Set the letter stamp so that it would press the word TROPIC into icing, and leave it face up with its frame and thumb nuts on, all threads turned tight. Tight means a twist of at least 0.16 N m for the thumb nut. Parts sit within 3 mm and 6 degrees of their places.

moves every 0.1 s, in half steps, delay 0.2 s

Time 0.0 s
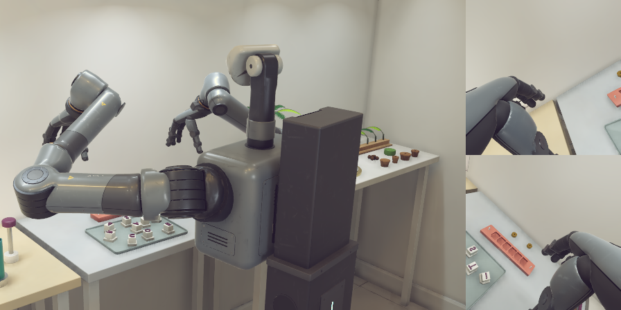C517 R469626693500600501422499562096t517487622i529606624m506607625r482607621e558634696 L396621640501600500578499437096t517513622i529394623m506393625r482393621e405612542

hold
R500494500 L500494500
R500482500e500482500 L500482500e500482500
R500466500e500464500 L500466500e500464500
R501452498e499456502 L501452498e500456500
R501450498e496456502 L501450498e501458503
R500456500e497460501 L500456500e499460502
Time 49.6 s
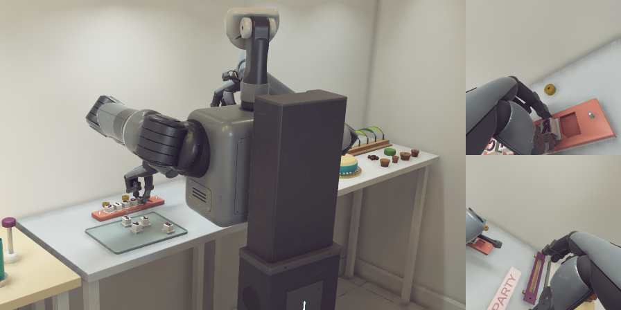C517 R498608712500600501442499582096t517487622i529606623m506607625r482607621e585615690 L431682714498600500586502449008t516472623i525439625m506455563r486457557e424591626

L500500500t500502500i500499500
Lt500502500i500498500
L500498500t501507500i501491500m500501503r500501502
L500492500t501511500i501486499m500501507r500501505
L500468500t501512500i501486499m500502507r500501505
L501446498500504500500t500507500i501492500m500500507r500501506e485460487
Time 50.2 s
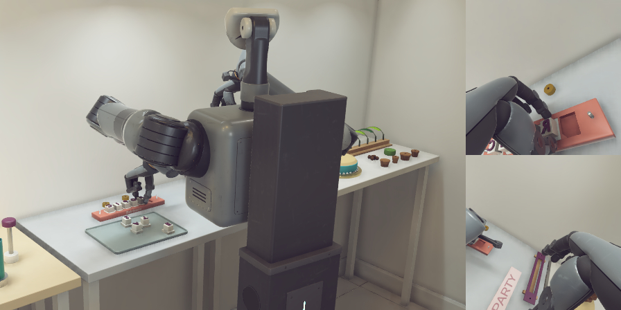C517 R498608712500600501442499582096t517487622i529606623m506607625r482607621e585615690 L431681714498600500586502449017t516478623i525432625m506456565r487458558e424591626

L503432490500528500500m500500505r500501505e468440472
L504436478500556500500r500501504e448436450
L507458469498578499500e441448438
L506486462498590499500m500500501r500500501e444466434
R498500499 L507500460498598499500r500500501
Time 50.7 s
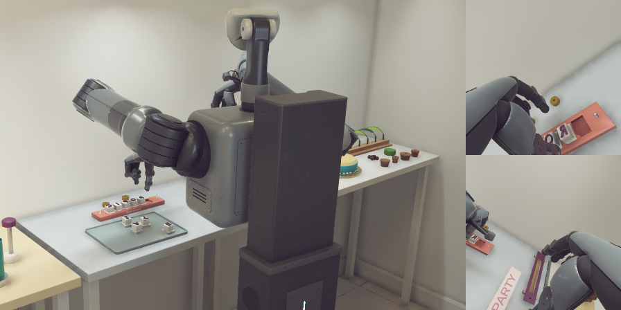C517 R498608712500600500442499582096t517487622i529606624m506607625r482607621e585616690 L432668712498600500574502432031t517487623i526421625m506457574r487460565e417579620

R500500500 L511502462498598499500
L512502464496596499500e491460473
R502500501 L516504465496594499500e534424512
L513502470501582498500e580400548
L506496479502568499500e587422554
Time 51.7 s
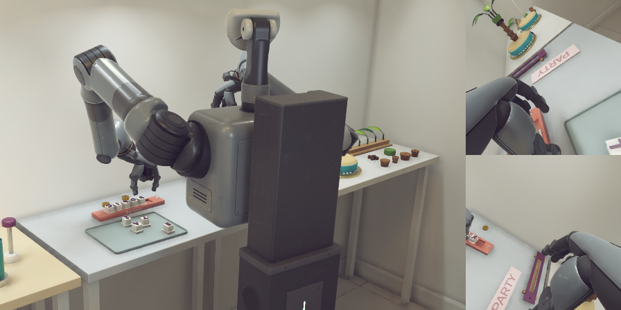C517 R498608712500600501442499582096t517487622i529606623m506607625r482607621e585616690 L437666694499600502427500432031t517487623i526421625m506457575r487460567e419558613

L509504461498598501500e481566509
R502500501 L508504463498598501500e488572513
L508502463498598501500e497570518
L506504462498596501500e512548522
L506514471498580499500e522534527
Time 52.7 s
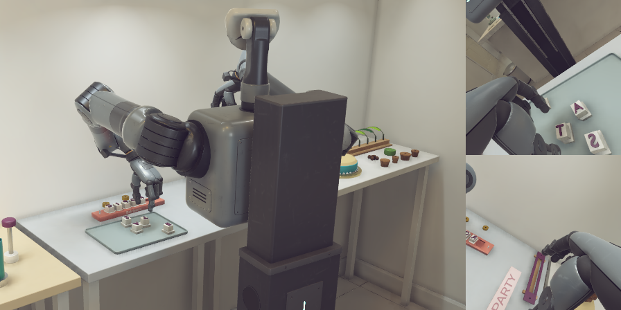C517 R498608712500600501442499582096t517487622i529606624m506607625r482607621e585615690 L441671677500600500423501564031t517487623i526421625m506457575r487460567e418582621

L500502500500500500500t500499500i500501500
L501512498t500494500i499506500
L502526494500502500500t500488500i499512500
L502536492t500488500i499512500
L502538492t500490500i499512500
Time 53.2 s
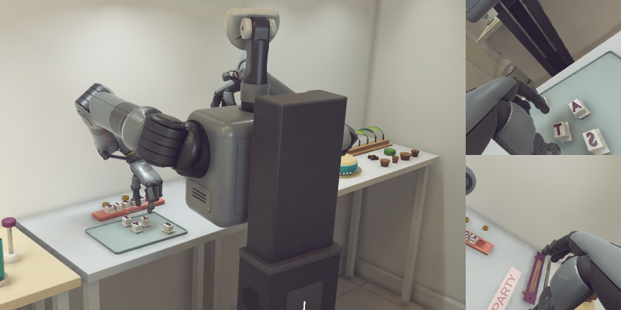C517 R498608712500600501442499582096t517487622i529606623m506607625r482607621e585615690 L441672677500600500424500565029t517486623i526423625m506457575r487460567e419583621

L503534497t500491500i499506500
L502528499t501501500i500503499
L500516500t501495498i499509497m500500499r500500499
Lt502488496i499516494m500500497r500500497
Lt502481494i499519493
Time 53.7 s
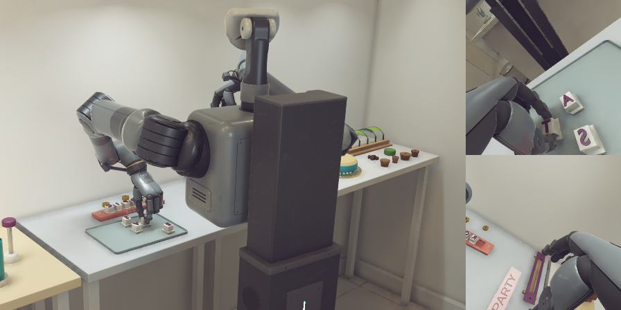C517 R498608712500600501442499582096t517487622i529606623m506607625r482607621e585615690 L441681676500600500425500566009t516473624i525436625m506457575r487460567e419589622

L501500498500502500500i499517494m500500497r500500497
Lm500500497r500500497
L500500500t504482495m500500497r500500497
Lm500500497r500500497
hold
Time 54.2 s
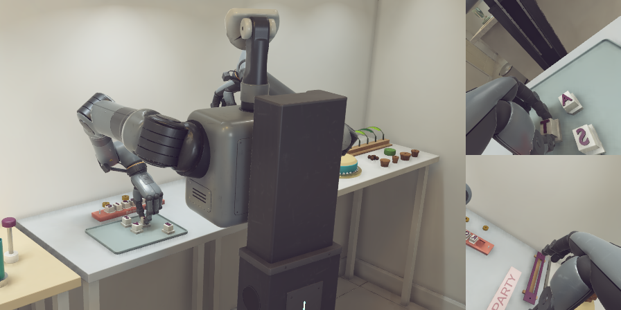C517 R498608712500600501442499582096t517487622i529606623m506607625r482607621e585615690 L441682676500600500425500566007t515472623i525440624m506457571r487460563e419589622

Li499517493m500500497r500499497
hold
L500496500m500500497r500499498
L500474500
L499448502502498501500t505482495m500499498r500499499
L500428508506484502500
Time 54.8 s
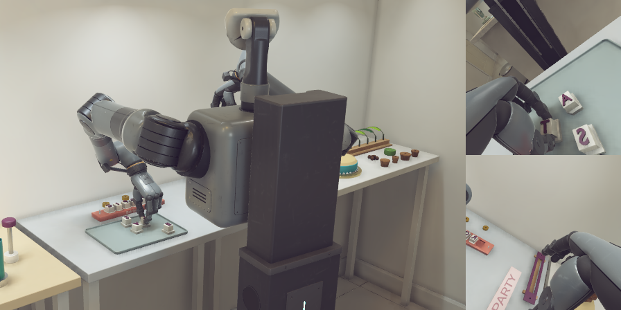C517 R498608712500600501442499582096t517487622i529606624m506607625r482607621e585615690 L441682676500600500425500566007t515472623i525440624m506456566r487459558e419589622

L500422515512464501500
L498444522519442499500e460446449
L496474530524424496500
L495490534524416494500
L496492536526416491500
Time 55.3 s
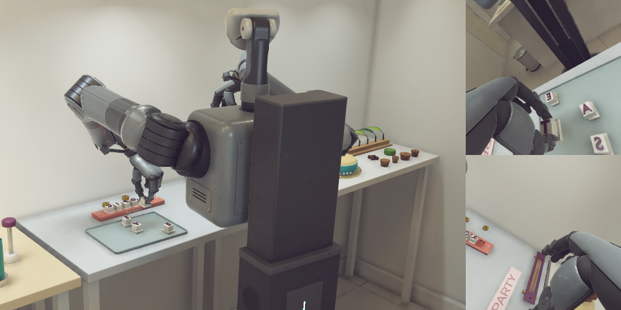C517 R498608712500600501442499582096t517487622i529606623m506607625r482607621e585616690 L441666679498600509411494545008t515472623i525440624m506456564r487458557e413576614

L497494534527416487500
L496494536523416484500
L494496536520418481500
L494498536519420478500
L495500538515420477500
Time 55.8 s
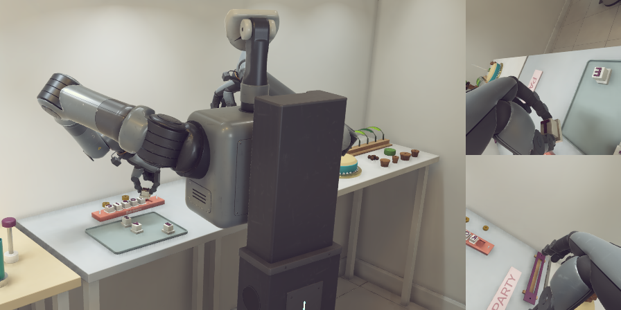C517 R498608712500600501442499582096t517487622i529606624m506607625r482607621e585616690 L440663690492596526405501468008t515472623i525440624m506455564r487458557e402574598

L495500538509418476500
L495502538503418474500
L497504541501418475500
R500500500 L496506543496418476500
L496506543492416477500
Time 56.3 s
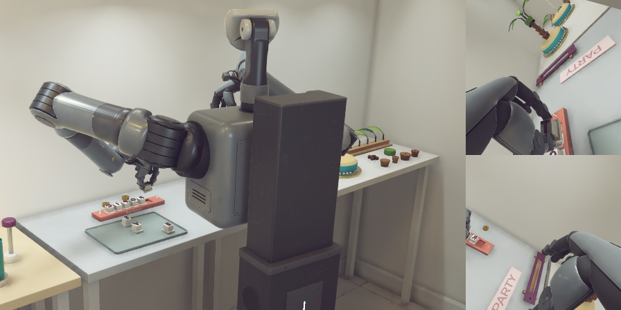C517 R498608712500600501442499582096t517487622i529606624m506607625r482607621e585616690 L439663700491595529456522413008t515472623i525440624m506455564r487458557e400578595

L494508542487416480500
L494508542482416484500
L496510543477414487500e579494589
L498512543474414490500e590508588
L499524539474420495500e595534583
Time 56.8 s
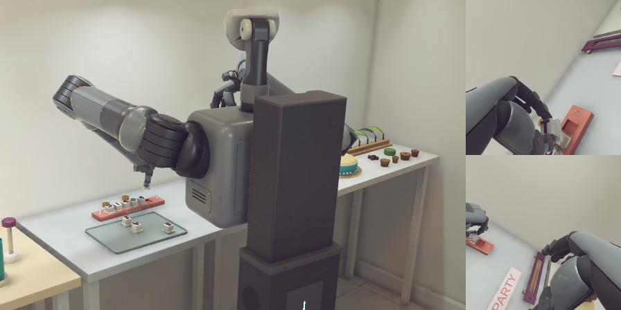C517 R498608712500600501442499582096t517487622i529606623m506607625r482607621e585616690 L437664711494599512535514407008t515472623i525440624m506455564r487458557e410576612

L498538535475428499500e602560574
L500550521481452501500e581566552
L504556509491478502500e550556529
L500538500t506482495r500499499
L501516498500500500500
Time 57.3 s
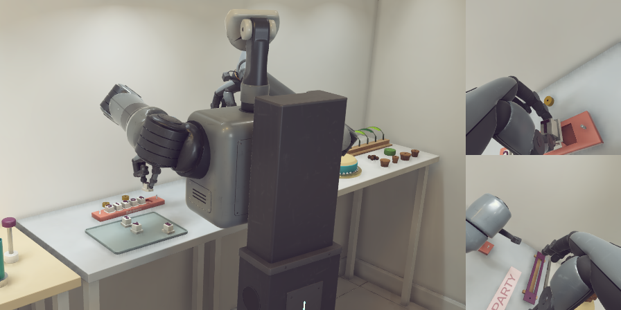C517 R498608712500600501442499582096t517487622i529606623m506607625r482607621e585616690 L436670720498599489584496446008t515472623i525440624m506455564r487458557e434586631

hold
hold
hold
L502504501501502502500
L502508501501504502500
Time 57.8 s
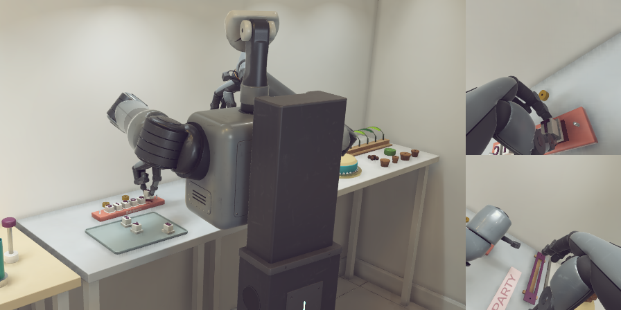C517 R498608712500600501442499582096t517487622i529606623m506607625r482607621e584616690 L436677720498599486587495450008t517472623i525440624m506455564r486457556e436590632

L502510501499504502500
L502510501499502502500
L502510501
L499506502
L499502504502500501500
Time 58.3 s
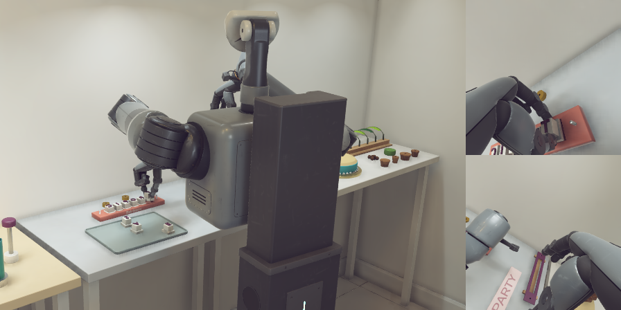C517 R498608712500600501442499582096t517487622i529606624m506607625r482607621e584616690 L437679720496599487585496448008t517472623i525440624m506455564r486457556e437591633

L499502502506500500500
L499504496513500497500
L498506491518500497500
L498508491519500497500
L500510494
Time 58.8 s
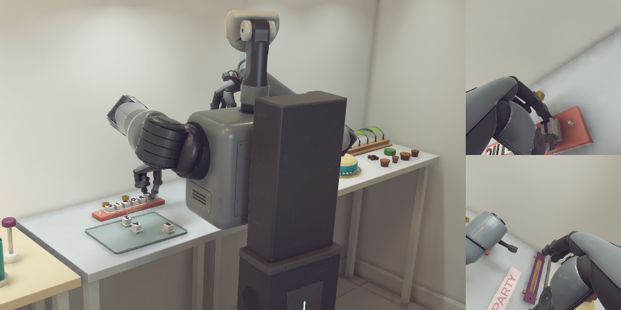C517 R498608712500600501442499582096t517487622i529606623m506607625r482607621e584616690 L436680720497600492585499448008t517472623i525440624m506455564r486457556e435591632

L501508498
L500504500
Lt503482495
hold
hold
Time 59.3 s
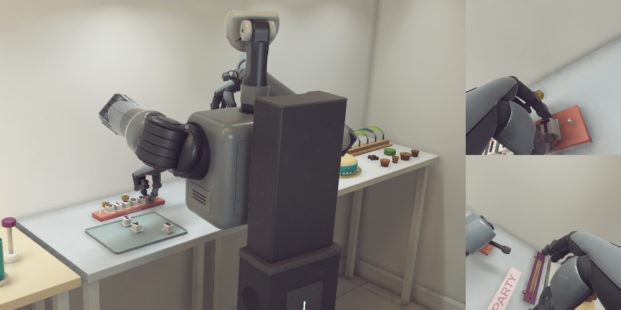C517 R498608712500600501442499582096t517487622i529606623m506607625r482607621e584616690 L436682719498600500585502448008t517472623i525440624m506455564r486457556e431590630

L500502500500500500500t503487497i499512496
L502500501t501496499i500504499
Lt500501500i500499500
L500500500t500501500i500499500
Lt500502500i500499500
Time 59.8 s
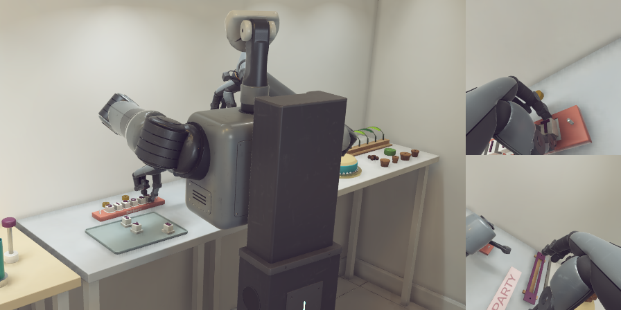C517 R498608712500600501442499582096t517487622i529606623m506607625r482607621e584616690 L437682720498600501585502448009t516473623i525439625m506455564r486457556e431590630

Lt500502500i500498500
L500498500t501506500i501492500m500500502r500501502
L500492500t501506500i501491500m500500506r500502506
L500474500t501504500r500503506
L501456498t500500501i500497500m500500506r500502507e495464496
L510434486m500500505r500501505
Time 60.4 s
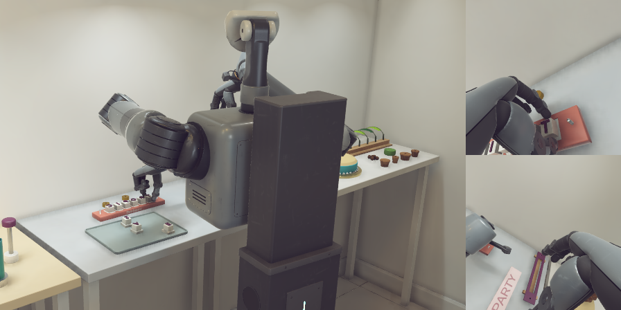C517 R498608712500600501442499582096t517487622i529606623m506607625r482607621e584616690 L437681720498600500585502448019t517479623i526431625m506456566r487458558e431590630

L521422471501500498500m500501505
L527442462499500496500
L525470463r500500501
L515490477
hold
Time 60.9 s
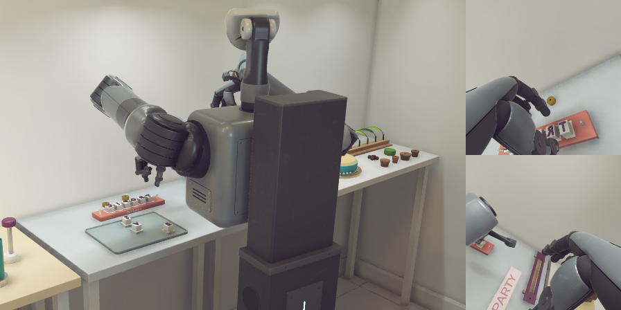C517 R498608712500600501442499582096t517487622i529606623m506607625r482607621e585616690 L440665714499600501585501448020t517479624i526428625m506457574r487460566e426577626

L502500501
hold
B501500502
B505500511
B513500527
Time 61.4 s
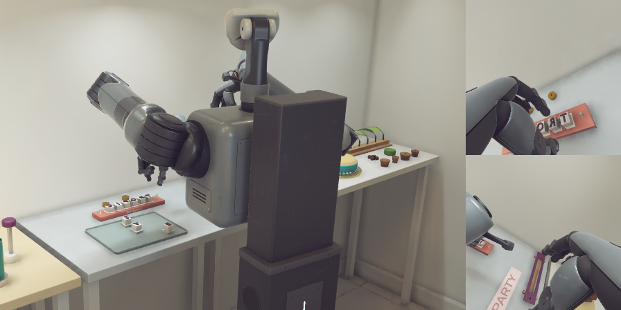C517 R498608712500600501442499582096t517487622i529606623m506607625r482607621e585616690 L442664712500600500585500448020t517479624i526428625m506457575r487460566e425575625

L494502500 B522501545
R489502503 B528501556
B531502559
B530501556
L502498496 B525501547
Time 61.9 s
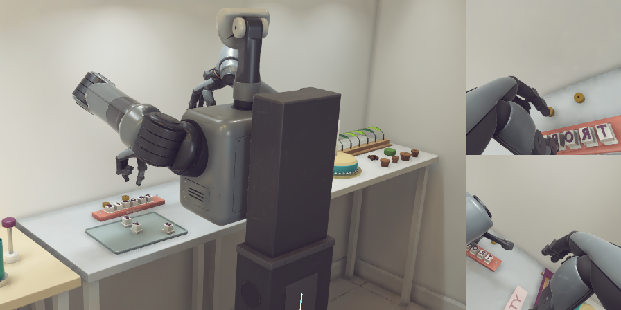C517 R476608714499600501432499574096t517487622i529606623m506607625r482607621e565615704 L421664707499600500591501459020t517479624i526428625m506457575r487460566e415575619

L506496497 B517500533
B508500516
R507498500 L509496501
hold
hold
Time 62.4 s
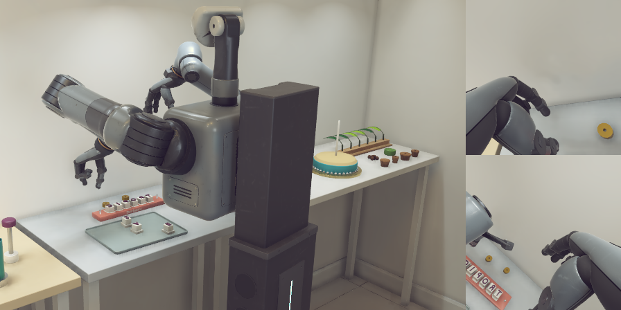C517 R447608714500600500422500562096t517487622i529606623m506607625r482607621e537615718 L394664699500600500596500474020t517479624i526428625m506457575r487460567e402575611

hold
hold
B500500500
Rr500495501
Rr502473499
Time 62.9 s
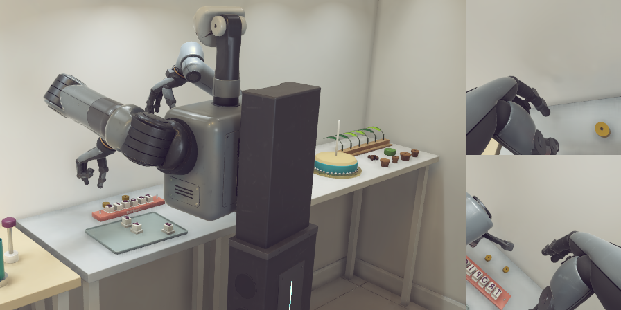C517 R449608715500600501422499563096t517487622i529606623m506607625r482607621e538615717 L396664699500600500596500473020t517479624i526428625m506457575r487460567e403575611

Rr505441478
Rr504441453 L500500500
Rr502465448
Rr500491467
Rr500499491
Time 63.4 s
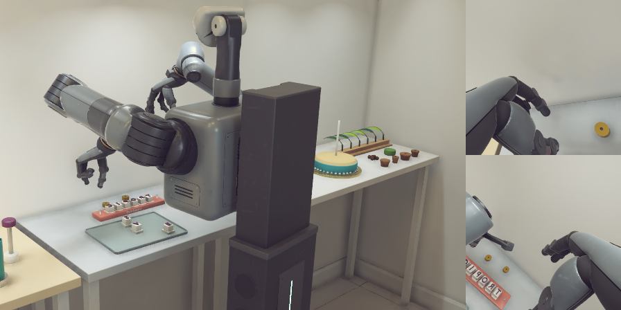C517 R449608715500600501422499563096t517487622i529606623m506607625r486561611e538615717 L396664699500600500596500473020t517479624i526428625m506457575r487460567e403575611

Rr500500497
R505506508500506500500t500504501i500496501m500496500e514494499 L496500495
R519524526500524500500t500510502i499491501m500490500e546482498 L484498483500504500500
R537544546500542500500t500511501i499489501m500488500e557488491 L471498471500508500500
R549562565500560500500i500495500m500490500e554504484 L456498457500510500500
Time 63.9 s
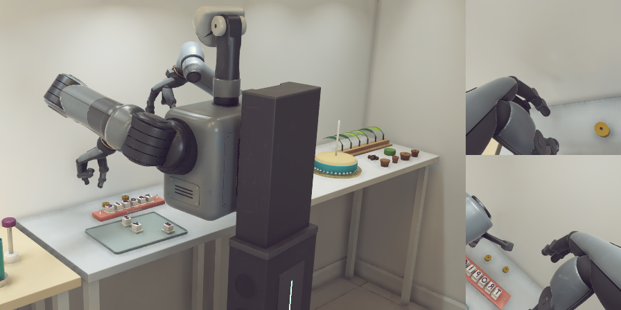C517 R449608715500600501423499564096t517488622i529605624m506606625r487540567e539615717 L396664699500600500596500473020t517479624i526428625m506457575r487460567e402575611

R553574577500570500500t500505500i500495500m500495500 L451500454500510500500
R556580581500574500500t500506501m500497500e541506483 L457502459500508500500
R556582581501574498500t500502500i500499500m500499500e537486490 L472502473
R557582582501574498500i500499500e528472496 L487500487498502499500
R558580585501576498500e520464503
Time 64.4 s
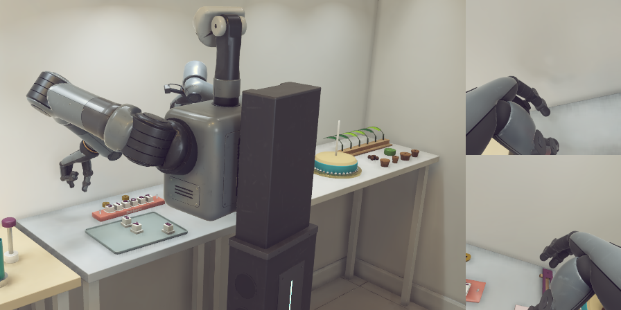C517 R462625733499600500468500595076t517501624i528593625m506593625r487540567e553615713 L385664689500600500594501465020t517479624i526428625m506457575r487460566e395572600

R558578585501574498500e501478506 L500500500500500500500
R556576584501574498500e489510503
R556578581501574498500e476532501
R551584574501568498500e469540500
R540594557503556499500e470544496
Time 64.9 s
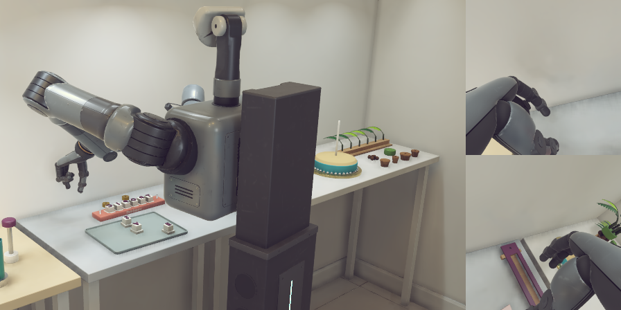C517 R477647756500600500537500593075t517501623i528592625m506593625r487540567e557610714 L383664687500600500594500465020t517479624i526428625m506457575r487460567e394572598

R528598538502538501500
R513584517500518500500
R502558504
R498528499
hold
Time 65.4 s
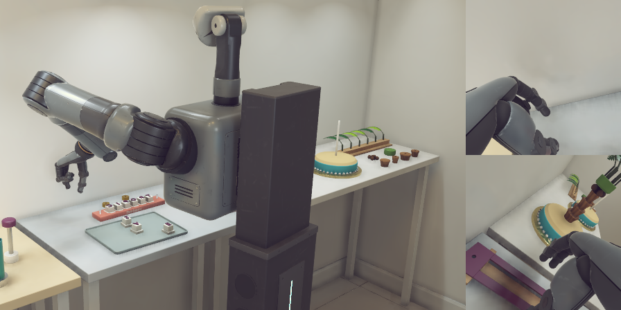C517 R487671770500600499574501567075t517501623i528592625m506593625r487540567e550621712 L383664687500600500594500465020t517479624i526428625m506457575r487460567e395572598

hold
R501510498t500503500i500499500m500498500
R502522497500498500500t500508500i499493500m500493500
R502530497t500513500i499488500m500488500
R504530498500498500500t500512500i499488500m500488500
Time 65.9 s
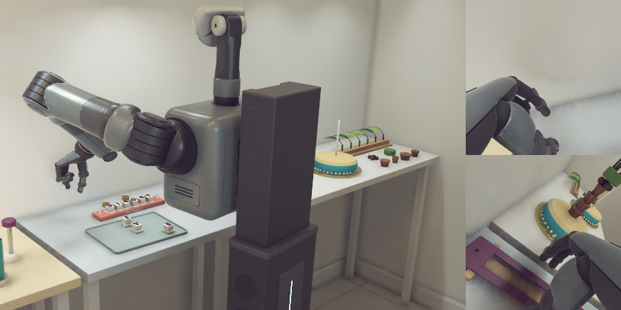C517 R487675770500600500574500568074t517502623i528592625m506592625r487540567e549623712 L383664687500600500594500465020t517479624i526428625m506457575r487460567e395572598

R501528498t500502500i500499500m500499500
R499522497t500507500i500497500m500497500r500500499
Rt500498500i500496500m500496500r500500499 L500500500
R500502500t500505500i500496500m500496500
Rt501512498i500494499m500494498r500500497
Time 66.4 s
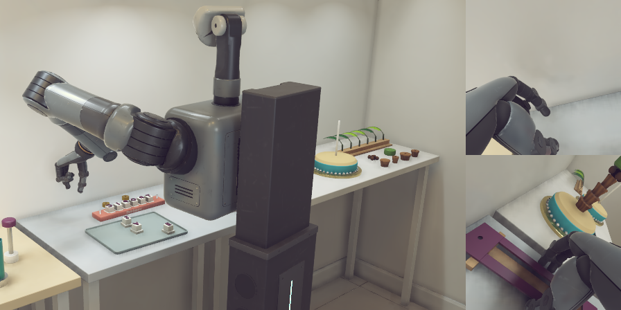C517 R487683769500600500573500569052t517513624i527582625m506582625r487540567e549625710 L383664687500600500594500465020t517479624i526428625m506457575r487460567e395572598

Rt501521497i499492499m500493498
R500500500t501519497r500500497
Rt501520497i499489499m500490498r500500497
hold
Rr500500497
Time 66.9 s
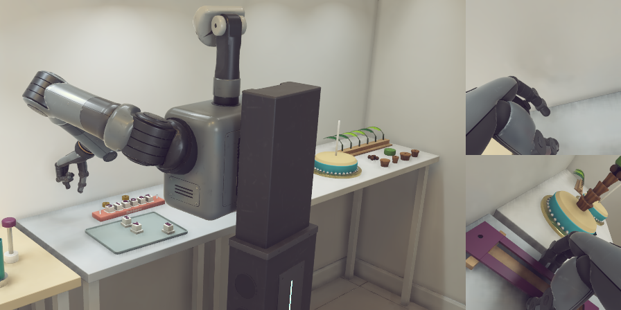C517 R487683769500600500573500569047t517516623i526579625m506579624r487540563e549626710 L383664687500600500594500465020t517479624i526428625m506457575r487460567e395572598

R500496500r500500497
R501472498
R499446494500498500500t502519497r500501498e511476509
R483426478500486500500e514468511
R461422460500472500500t502518497i499491498m500491498r500501499e511472509
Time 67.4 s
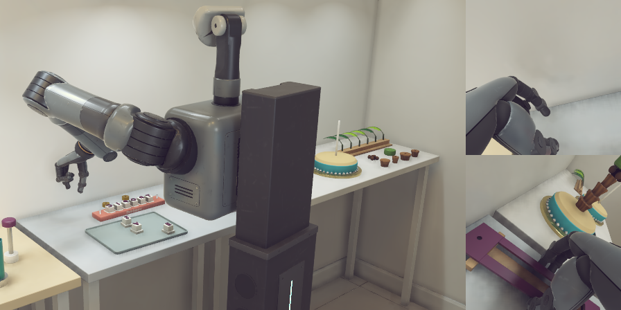C517 R487681769500600500573500569047t516515623i526578625m506579624r487540559e550625710 L383664687500600500594500465020t517479624i526428625m506457575r487460567e395572598

R434448439500456500500i499491499r500501499e501486506
R414482422500442500500t502517498r500501499e492496505
R407498415500436500500t503518497r500501499
R408500413499436502500
R408500413499436502500
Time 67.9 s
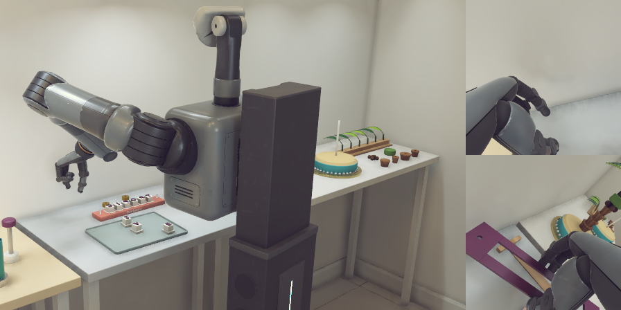C517 R474666756500600500547500588047t516515623i526579625m506579624r487542557e551620713 L384664687500600500594500465020t517479624i526428625m506457575r487460567e395572598

R409500411497436501500
R409500411497436501500e465506507
R409500411499436502500e461506506
R411500412499436502500e456510503
R411502412499436502500e452512501
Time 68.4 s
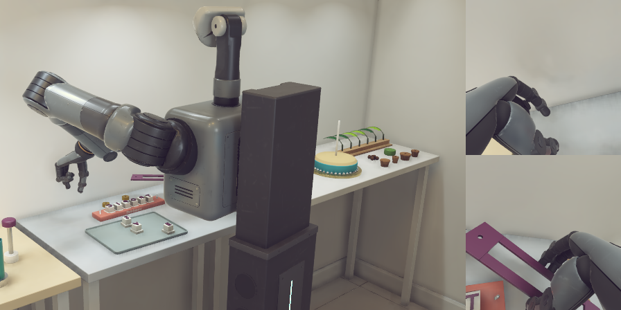C517 R449667732500600500489500599047t518515624i526579625m506578624r486543556e543622714 L383664687500600500594500465020t517479624i526428625m506457575r487460567e395572598

R415514417499440502500e450514497
R422528424499446502500e454516495
R452544452499466502500t500518497m500492499
R481552481499486502500
R497538498
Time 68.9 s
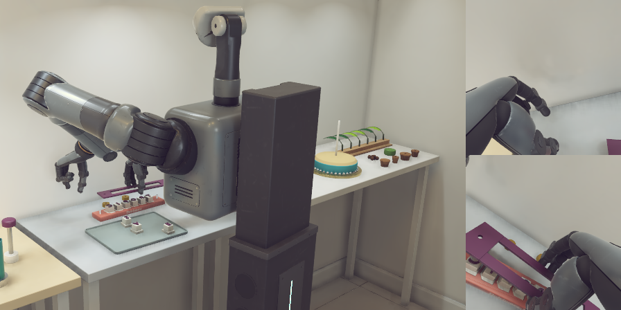C517 R428668711500600500440500580047t518515624i526579625m506578624r486543556e530626714 L383664687500600500594500465020t517479624i526428625m506457575r487460567e395572598

hold
Rt502516498
R500500500
R500500500502500501500t502515498i499492499
R502500501513500510500m500492498
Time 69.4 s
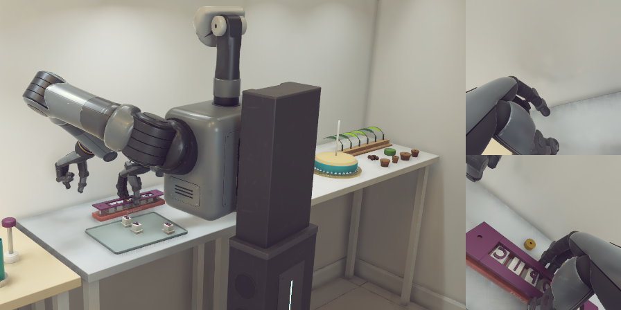C517 R423677707500600500432500573047t516515623i526579625m506579625r486543556e529629712 L384664687500600500594500465020t517479624i526428625m506457575r487460567e395572598

R503502499520500517500
R504506498515500514500t502516498
R501506498
R499506502
R495504504498500499500
